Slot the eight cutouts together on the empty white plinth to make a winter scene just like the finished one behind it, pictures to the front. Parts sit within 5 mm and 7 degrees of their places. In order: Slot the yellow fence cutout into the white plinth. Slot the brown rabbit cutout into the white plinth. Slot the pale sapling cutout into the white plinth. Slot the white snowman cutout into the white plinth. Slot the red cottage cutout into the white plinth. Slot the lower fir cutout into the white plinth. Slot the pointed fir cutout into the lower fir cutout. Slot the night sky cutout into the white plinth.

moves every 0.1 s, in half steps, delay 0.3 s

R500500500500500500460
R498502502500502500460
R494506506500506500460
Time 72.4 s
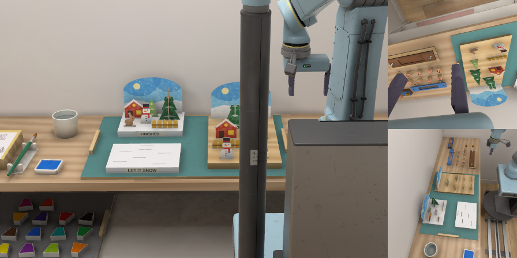C525 R557640616500600499400500503072e576555544

R487512513500514500460
R481518523500522500464
R475524529500528500500
R470528533500532500500
R470528535500536500500
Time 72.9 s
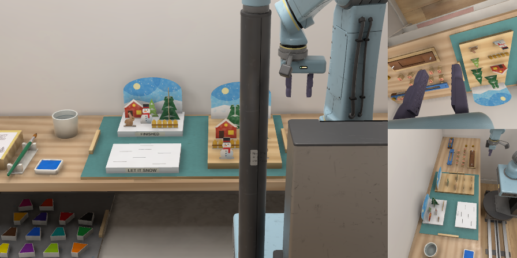C525 R556642618500600499401500511030e575555546

R468530535500536500500
R468530535502534500500
R468528535502534500500
R470528535500536502500
R470530533500536502500
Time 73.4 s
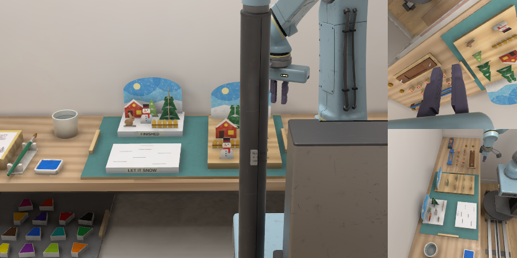C525 R547650628500600499410501544015e568556562

R470530535500534500500
R468528535500534500500
R468528535500534500500
R470528533500534500500
R470530533502534500500
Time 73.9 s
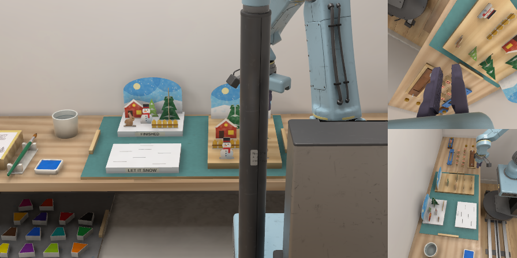C525 R538658637500600499430501571015e561559576

R470528535502536500500
R468528535500534500500
R468530535500534500500
R470530533500534502500
R470528533500536502500
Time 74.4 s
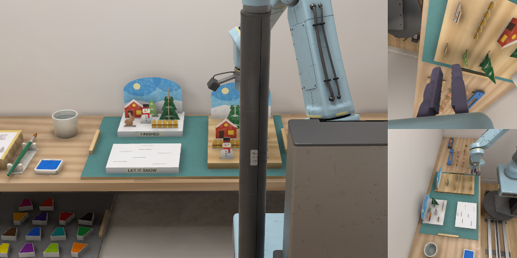C525 R530666647501600499457501590015e553564588

R470530535500536500500
R468532535500534500500
R473540529502528500500
R481552523502522500500
R487548513500514500500
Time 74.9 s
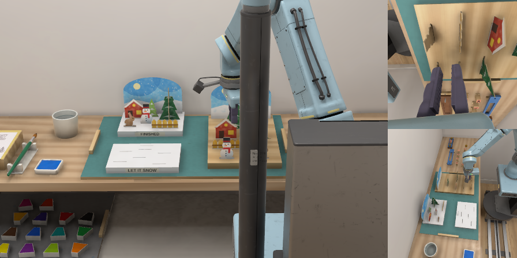C525 R521675656500600499490501599015e543572598

R496534506
R500518500
hold
R500502500
hold
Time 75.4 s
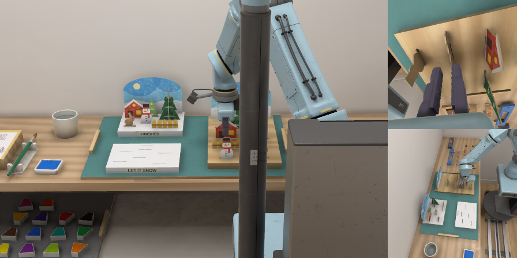C525 R518685659500600499501501600015e538578604

hold
R502506500
R504518500
R502530498
R500538496
R500538496
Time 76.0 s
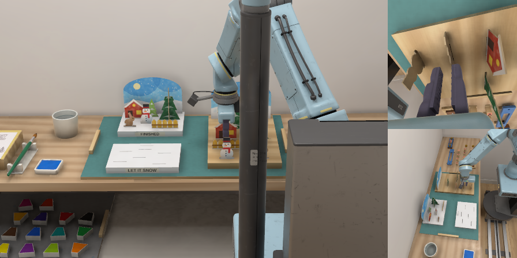C525 R519687659500600499501501600015e537578605

R502528498
R500514498
hold
hold
R500500500498500500485
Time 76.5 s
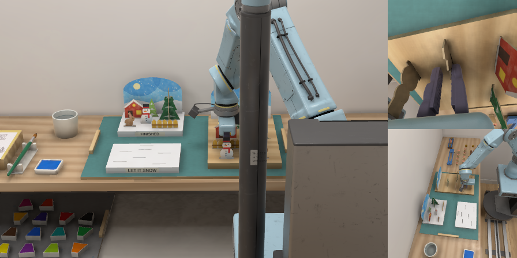C525 R519695659500600499501501600015e536582609

hold
hold
hold
R500500498
hold
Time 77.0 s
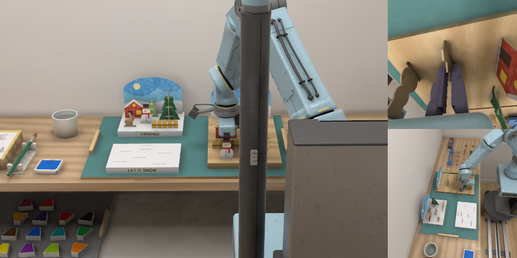C525 R519695659500600499501501600002e536582609

hold
R500494500
R500484500500500500500
R500470498
R500460498
R480456491
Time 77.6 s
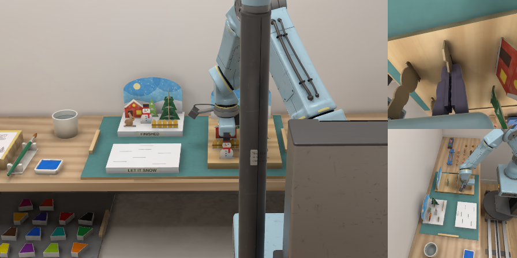C525 R519694659501600499501501600001e536581608

R451456480
R423466466
R410484458
R402494455
R400496453
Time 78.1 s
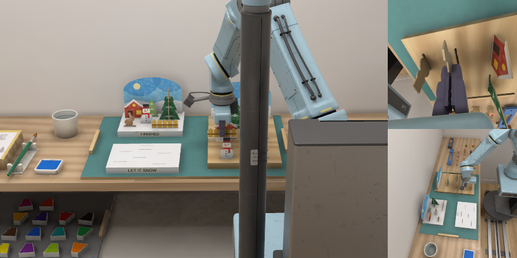C525 R514685656500600499501501600001e536577602

R400496453
R400498455
R414510462
R437530471
R463538482
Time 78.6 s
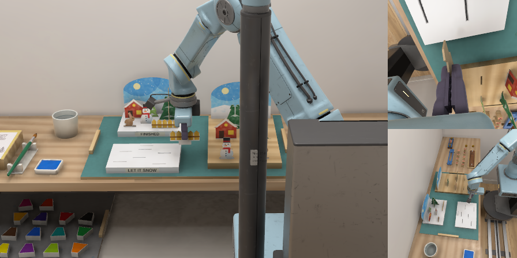C525 R487682644501600499501501600001e523579593

R484534493
R500520500
R502508500
hold
R500500500
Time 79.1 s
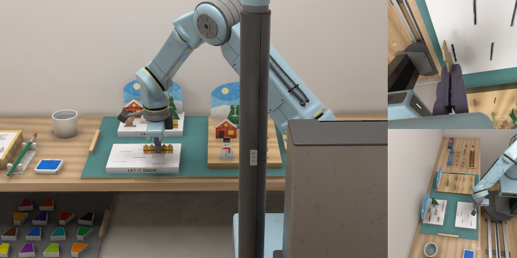C525 R473689637501600499501501600001e513585591

hold
R500502502
R500504506500502500500
R500506506
R500508504
R500508500
R500506500
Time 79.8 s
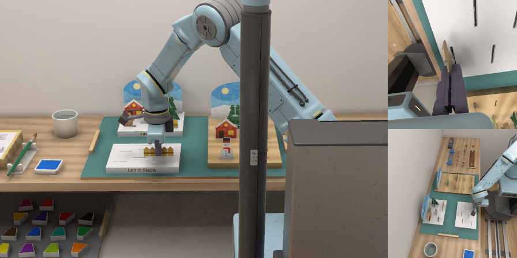C525 R473690638501600499502501600001e513586592

R500508500
R500512500
R500512500
R500512500
R500512500
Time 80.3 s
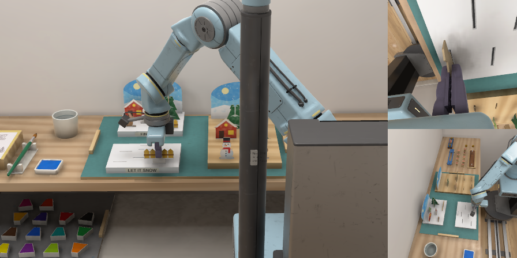C525 R473692638501600499502501600001e512587593

R500512500
hold
hold
R500502500500500500510
R500502500500500500509
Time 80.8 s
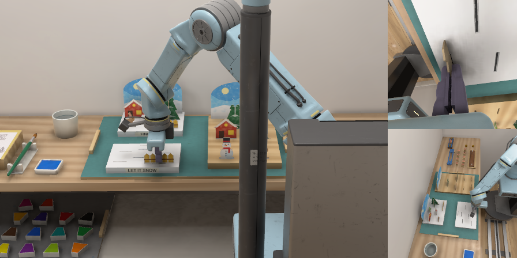C525 R473695638501600499502501600001e511588594

hold
hold
hold
R500494502
R500482506
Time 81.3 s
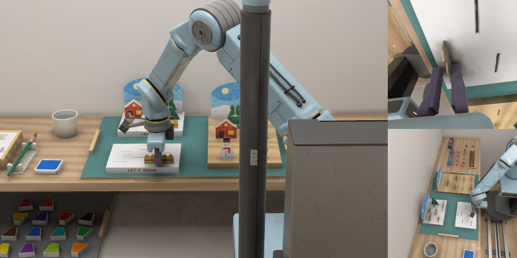C525 R473696638501600499502501600015e511588594

R502462506
R504438504
R524430503
R556440505
R584458508
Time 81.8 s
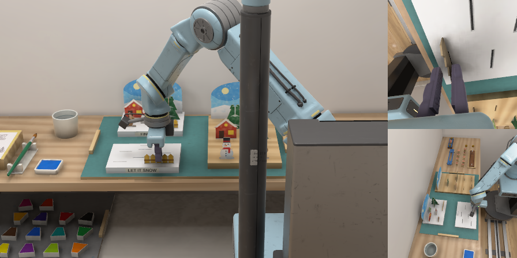C525 R473691639501600499502501600015e512586593

R596478506
R600492507
R602496509e560472507
R602494509
R604494509
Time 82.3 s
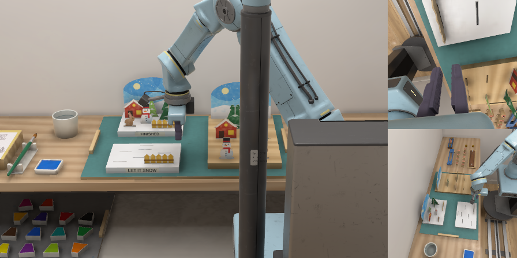C525 R492678641500600499502501600015e529574589

R604494507
R604494509
R600494507
R600496507500498498500
R586510506
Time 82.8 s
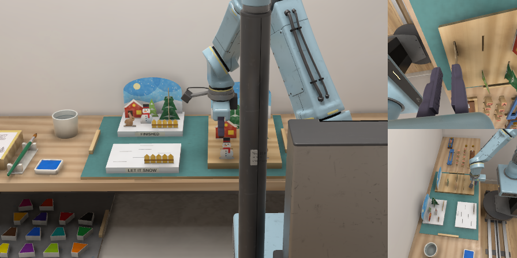C525 R518676643500600499502501600015e541568590

R558530505
R532538503
R512532503
R502520500
hold
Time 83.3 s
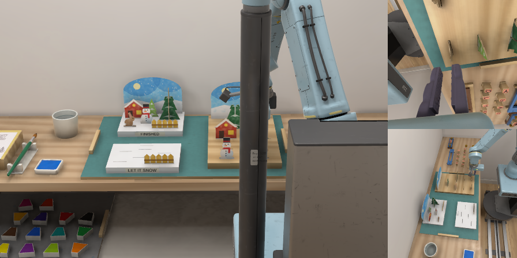C525 R541678644501600499501501600015e551566592

hold
R500502500
R498510496
R498522492
R498534494
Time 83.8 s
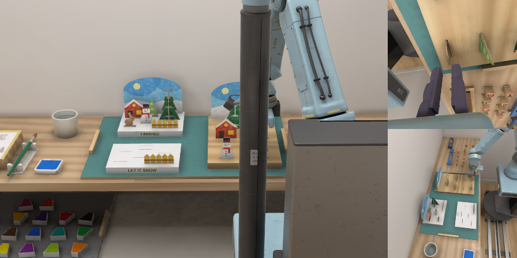C525 R543683645501600499501501600015e550568595

R498542496
R500536496
R500524496
R500512498
hold
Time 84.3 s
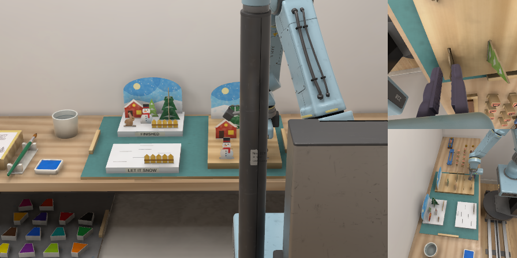C525 R542691643501600499501501600015e548571599

hold
hold
R500500500498500502485
hold
R500500500500500500500
hold
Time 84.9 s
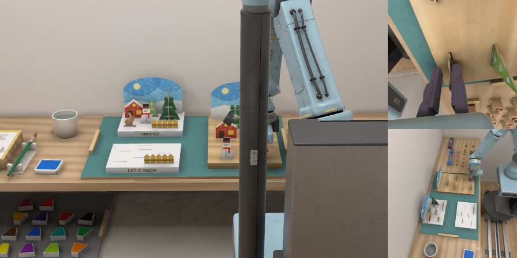C525 R542694643500600498501502600013e548572602

hold
hold
R500494498
R500486498
R500474498
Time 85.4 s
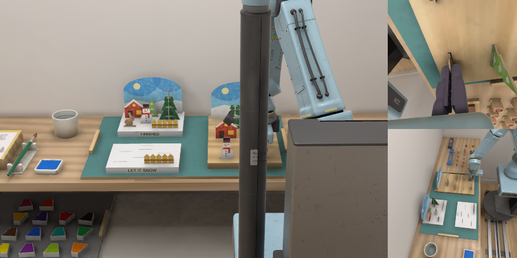C525 R542694643500600499501501600001e548572602

R500462500
R494444500
R486424501
R462422498
R432436499
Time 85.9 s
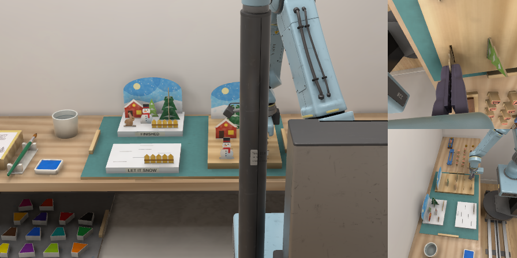C525 R542685643500600498501502600001e550568595

R410460500
R398486501
R392502501
R392508499
R392506499
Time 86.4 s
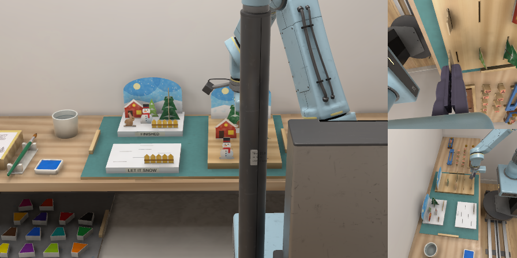C525 R523670643501600498501502600001e545566587

R392506499
R392508499
R394508499
R394506499
R394506499
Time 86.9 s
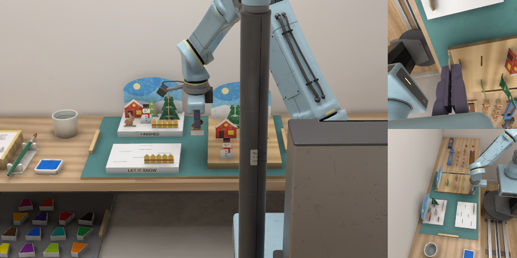C525 R493672643501600498501502600001e530573589

R396506499
R394506499
R396514499
R402528500
R420546500
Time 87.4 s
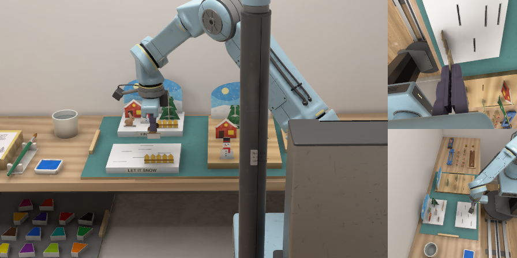C525 R464674642501600498501502600001e513585591

R452562500
R478558501
R494540502
R500522500
R502510500
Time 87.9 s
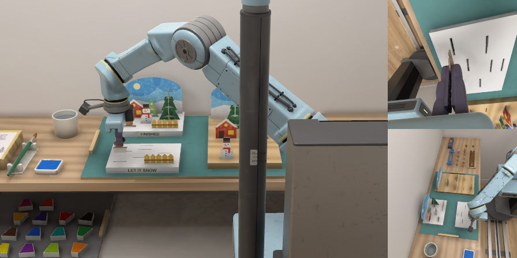C525 R446687642501600498501502600001e500600594

hold
hold
hold
R500500502500502500500
hold
R500502502
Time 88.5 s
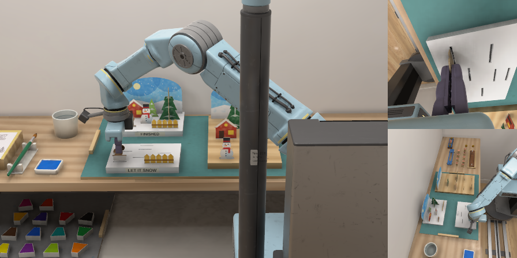C525 R446690642501600499501501600001e500601595

R500502500
R500506500
R500512500
R500514500
R500512500
